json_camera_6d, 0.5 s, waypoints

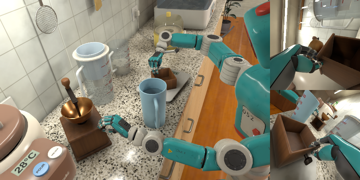R 97 -78 905, 4 97 22, -68 19 -71, 0, tips 1 29 80, 15 34 82, 6 41 83, -7 27 39, -15 27 36. L -98 111 626, -89 27 37, 34 93 13, 12, tips 10 -20 82, 13 -44 82, 3 -40 83, -8 -37 81, -19 -38 72. Camera 1407, -9 -79 -61
{"right": {"position": [0.097, -0.078, 0.905], "rotation": [0.736, 0.121, -0.665, -0.675, 0.191, -0.713], "gripper": 0.000, "thumb": [0.001, 0.029, 0.080], "index": [0.015, 0.034, 0.082], "middle": [0.006, 0.041, 0.083], "ring": [-0.007, 0.027, 0.039], "little": [-0.015, 0.027, 0.036]}, "left": {"position": [-0.098, 0.111, 0.626], "rotation": [0.307, -0.239, 0.921, 0.341, 0.931, 0.128], "gripper": 0.012, "thumb": [0.010, -0.020, 0.082], "index": [0.013, -0.044, 0.082], "middle": [0.003, -0.040, 0.083], "ring": [-0.008, -0.037, 0.081], "little": [-0.019, -0.038, 0.072]}}

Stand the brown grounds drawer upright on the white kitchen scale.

{"right": {"position": [0.099, -0.079, 0.906], "rotation": [0.736, 0.121, -0.666, -0.676, 0.191, -0.712], "gripper": 0.028, "thumb": [0.013, 0.011, 0.082], "index": [0.016, 0.045, 0.083], "middle": [0.003, 0.049, 0.082], "ring": [-0.007, 0.027, 0.042], "little": [-0.015, 0.026, 0.038]}, "left": {"position": [-0.093, 0.116, 0.621], "rotation": [0.310, -0.240, 0.920, 0.348, 0.929, 0.125], "gripper": 0.028, "thumb": [0.010, -0.012, 0.082], "index": [0.013, -0.049, 0.082], "middle": [0.003, -0.051, 0.083], "ring": [-0.008, -0.050, 0.081], "little": [-0.018, -0.052, 0.072]}}
